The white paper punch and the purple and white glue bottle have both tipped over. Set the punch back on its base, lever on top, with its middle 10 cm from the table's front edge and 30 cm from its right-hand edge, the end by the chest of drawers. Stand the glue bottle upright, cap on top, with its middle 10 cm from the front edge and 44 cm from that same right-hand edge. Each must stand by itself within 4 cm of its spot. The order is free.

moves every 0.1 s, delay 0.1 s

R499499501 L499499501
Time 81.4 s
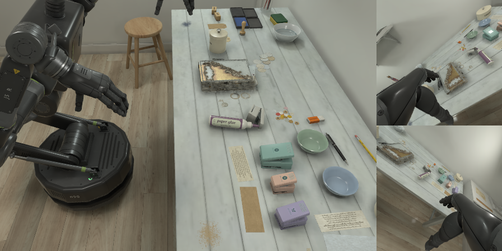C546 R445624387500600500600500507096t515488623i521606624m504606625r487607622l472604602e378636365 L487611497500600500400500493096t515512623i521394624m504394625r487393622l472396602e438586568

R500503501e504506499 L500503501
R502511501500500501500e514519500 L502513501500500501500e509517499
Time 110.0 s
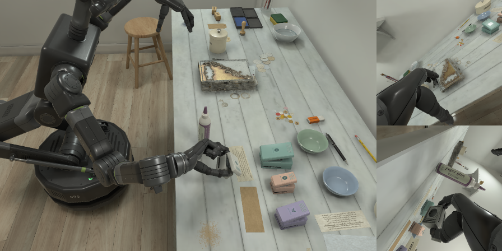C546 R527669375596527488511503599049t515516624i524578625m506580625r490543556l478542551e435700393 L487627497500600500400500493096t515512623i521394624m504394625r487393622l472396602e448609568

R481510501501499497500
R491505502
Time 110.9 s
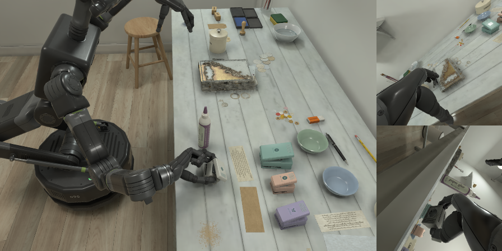C546 R520675374597521491509500600049t515516624i523579626m506580625r490543556l478542551e429708395 L487627497500600500400500493096t515512623i521394624m504394625r487393622l472396602e448609567

R499503501t500519497i500493499m500488497
R499504501t500517497i500494499m500489497
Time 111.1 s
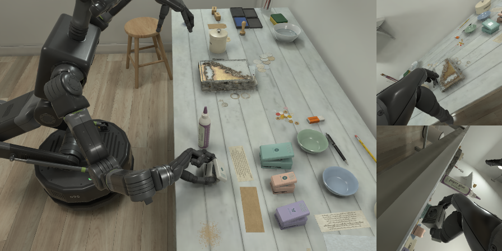C546 R520675374597521491509500600049t515515624i523579626m507580626r490543556l478542551e429708395 L487627497500600500400500493096t515512623i521394624m504394625r487393622l472396602e448609567

R499505501t500516497i500495499
R499505501t500515498m500490498
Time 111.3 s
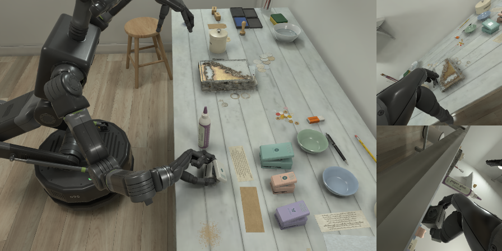C546 R520677374597521491509500600049t515515624i524579625m507580625r490543556l478542551e428709395 L487627497500600500400500493096t515512623i521394624m504394625r487393622l472396602e448609567

R499504501
R499498501t501514498i499496500m499491498
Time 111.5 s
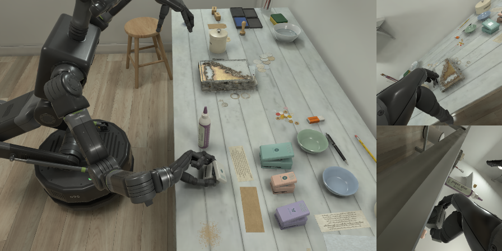C546 R520677375597521491509500600050t514515624i524579625m507580625r490543556l478542551e428710395 L487627497500600500400500493096t515512623i521394624m504394625r487393622l472396602e448609567

hold
hold
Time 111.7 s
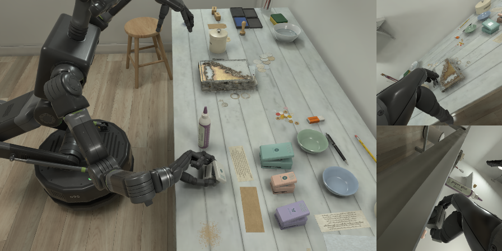C546 R520677375597521491509500600050t514515624i523579625m507580625r490543556l478542551e428710396 L487627497500600500400500493096t515512623i521394624m504394625r487393622l472396602e448609567

hold
hold
hold
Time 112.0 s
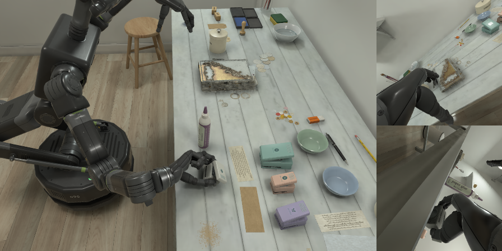C546 R520677375597521491509500600050t514515624i523579625m506580625r490543556l478542551e428710395 L487627497500600500400500493096t515512623i521394624m504394625r487393622l472396602e448609567

R497500501
R494502502
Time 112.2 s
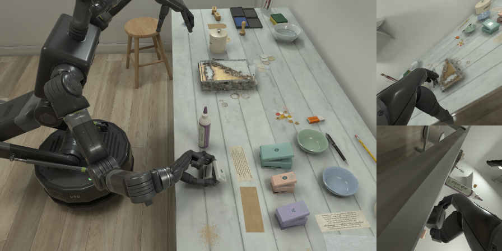C546 R520677375597521491509500600050t515515624i523579625m506580625r490543556l478542551e428710395 L487627497500600500400500493096t515512623i521394624m504394625r487393622l472396602e448609567

R493503502
R493503502
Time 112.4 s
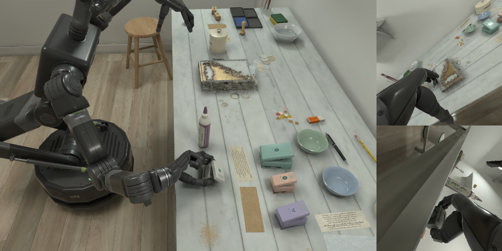C546 R518678375597521491509500600050t514515624i523579626m506580625r490543556l478542551e427710396 L487627497500600500400500493096t515512623i521394624m504394625r487393622l472396602e448609567

R493504501t503513498
R493505501
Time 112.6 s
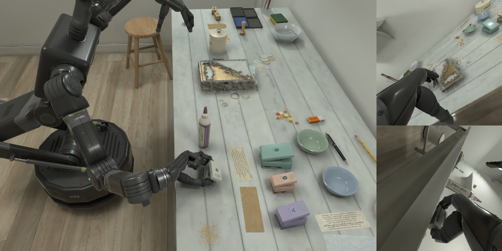C546 R517679375597520491509500600050t513515624i523579626m506580625r490543556l478542551e426711396 L487627497500600500400500493096t515512623i521394624m504394625r487393622l472396602e448609567

R494505501t504513499
R495505502
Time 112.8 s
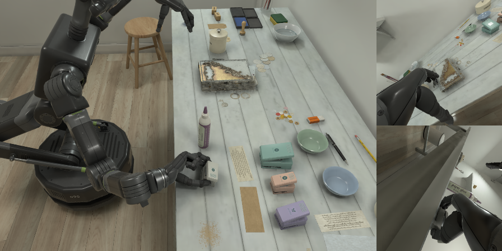C546 R516680375597520491509500600049t513515624i523579626m506579625r490543556l478542551e425712396 L487627497500600500400500493096t515512623i521394624m504394625r487393622l472396602e448609567

hold
R498501501
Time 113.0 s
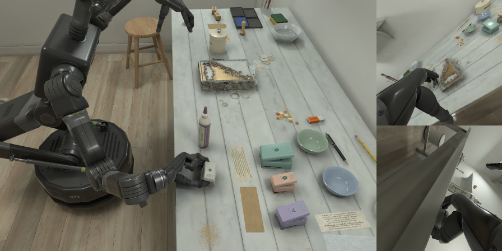C546 R515681375597520491509501600049t513515624i523579626m506579625r490543556l478542551e424713397 L487627497500600500400500493096t515512623i521394624m504394625r487393622l472396602e448609567

hold
hold
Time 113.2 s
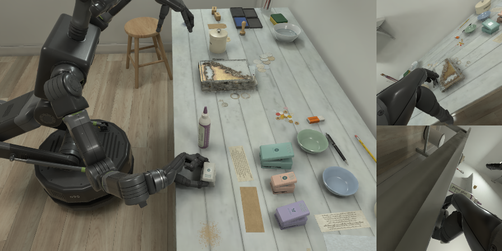C546 R515681375597521491509501600049t513515624i523579626m506579625r490543556l478542551e424714397 L487627497500600500400500493096t515512623i521394624m504394625r487393622l472396602e448609567

hold
R500499501501500500500t502507500i500498500m500496500
R500498501t501500500i500501500m500499500
Rt500499500m500501500
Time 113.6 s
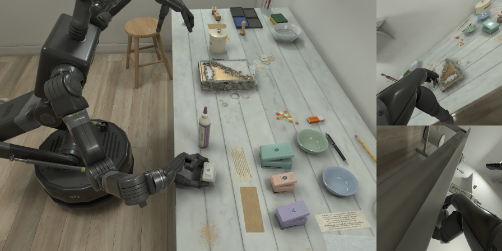C546 R515681375597521491509500600050t513514625i523579626m506579625r490543556l478542551e424714397 L487627497500600500400500493096t515512623i521394624m504394625r487393622l472396602e448609567

Rt500498500i500502500m500502500
Rt500498500i500502500m500502500
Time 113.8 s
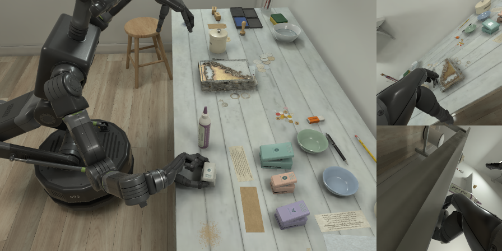C546 R515681375597521491509500600052t513513624i523580626m507580625r490543556l478542551e424714397 L487627497500600500400500493096t515512623i521394624m504394625r487393622l472396602e448609567

Rt500497500i500503500m500503500
Rt501492500i500508500m500508500r500498504l501498502
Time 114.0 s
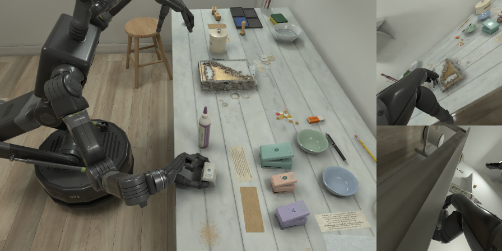C546 R515681375597521491509500600055t513512624i523582626m507581625r490543556l478542551e424714397 L487627497500600500400500493096t515512623i521394624m504394625r487393622l472396602e448609567

Rt501487500i500513500m500513500r500499504l501498503
Rt502489500i501510500r500498507l501498506
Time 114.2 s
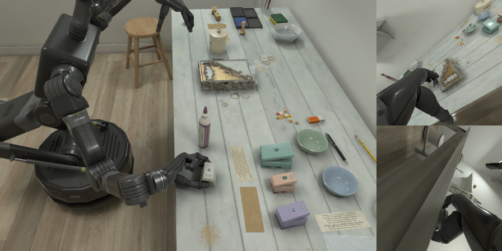C546 R515681375597521491509500600063t513508625i523586626m507586625r490542558l478541552e424713397 L487627497500600500400500493096t515512623i521394624m504394625r487393622l472396602e448609567

Rt501494500l500500504
R497498501r500500504l500500502
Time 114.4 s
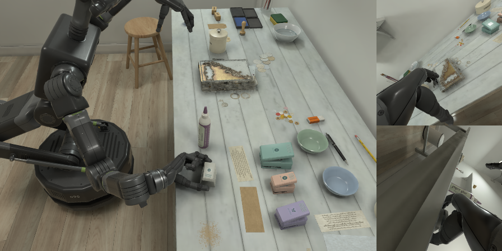C546 R515681375597521491509500600079t514500625i523594626m507594625r490541561l479539556e424713397 L487627497500600500400500493096t515512623i521394624m504394625r487393622l472396602e448609567

R493496502r500500502l500500502
R489495502r500500502
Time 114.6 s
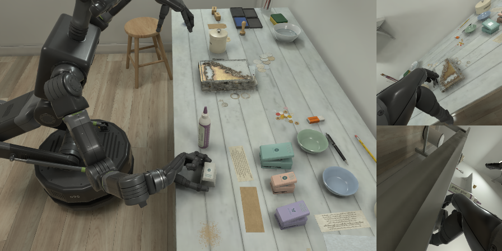C546 R515681375597521491509500600080t515499625i524594626m507594625r490541563l478540557e424714397 L487627497500600500400500493096t515512623i521394624m504394625r487393622l472396602e448609567

R485493502
R480491503r500500502l500500502
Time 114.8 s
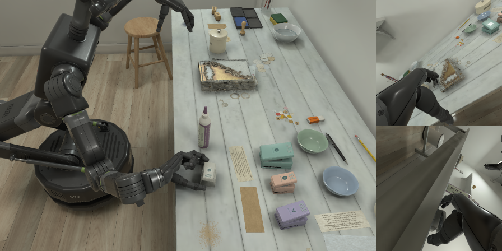C546 R512680375597521491509500600080t515499625i524594626m507594625r490541565l478539558e423714397 L487627497500600500400500493096t515512623i521394624m504394625r487393622l472396602e448609567

R473488503
R465486505
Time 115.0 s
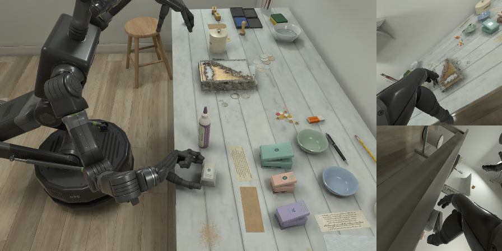C546 R508678376597521491510500600080t515499625i524594626m507594625r490541566l478539559e421715396 L487627497500600500400500493096t515512623i521394624m504394625r487393622l472396602e448609567

R457483505l501500500
R452481506e486505499
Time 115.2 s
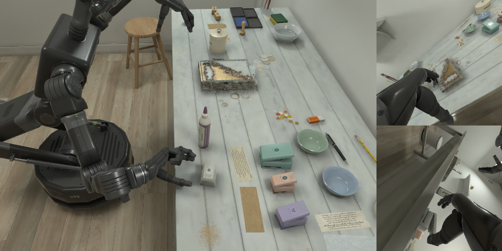C546 R500676376597521491510500600080t515499625i524594626m507594625r490541566l478539560e418716396 L487627497500600500400500493096t515512623i521394624m504394625r487393622l472396602e448609567

R452481506e487503497
R462485505e484501495
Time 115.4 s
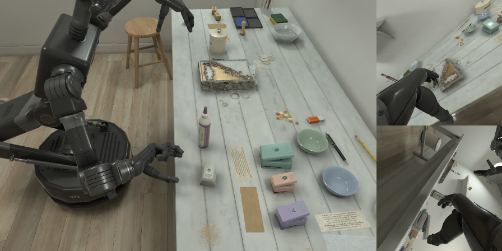C546 R490672377597521491510500600080t515499625i524594626m507594625r490541566l479539559e415717395 L487627497500600500400500493096t515512623i521394624m504394625r487393622l472396602e448609567

R480491503e488500495
hold
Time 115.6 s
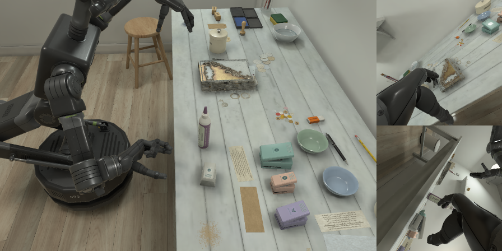C546 R484670378597521491510500600080t515499625i524594626m507594625r490541566l479539559e412717395 L487627497500600500400500493096t515512623i521394624m504394625r487393622l472396602e448609567

R499498501
hold
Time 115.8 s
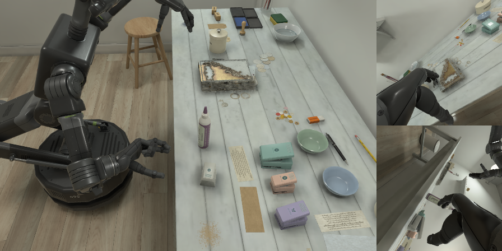C546 R483669378597521491509500600080t515499625i524594626m507594625r490541566l479539559e411717394 L487627497500600500400500493096t515512623i521394624m504394625r487393622l472396602e448609567

hold
hold
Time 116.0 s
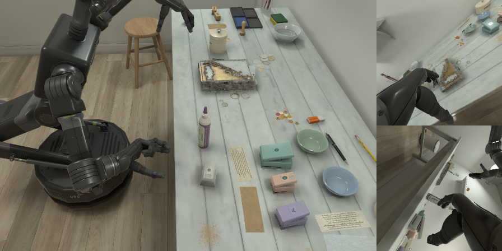C546 R483669378597521491509500600080t515499625i524594626m507594625r490541566l479539559e411717394 L487627497500600500400500493096t515512623i521394624m504394625r487393622l472396602e448609567

hold
hold
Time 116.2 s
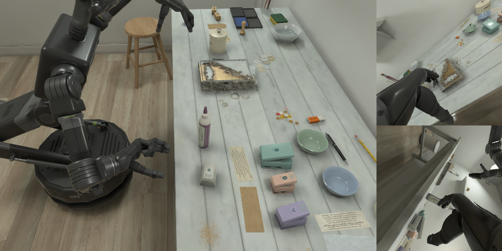C546 R483669378597521491509500600080t515499625i524594626m507594625r490541566l479539559e411717394 L487627497500600500400500493096t515512623i521394624m504394625r487393622l472396602e448609567

hold
hold
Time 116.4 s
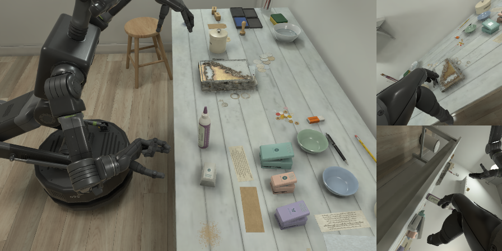C546 R483669378597521491509500600080t515499625i524594626m507594625r490541566l479539559e411717394 L487627497500600500400500493096t515512623i521394624m504394625r487393622l472396602e448609567

hold
hold
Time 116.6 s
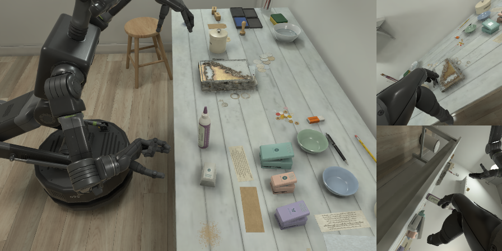C546 R483669378597521491509500600080t515499625i524594626m507594625r490541566l479539559e411717394 L487627497500600500400500493096t515512623i521394624m504394625r487393622l472396602e448609567

done
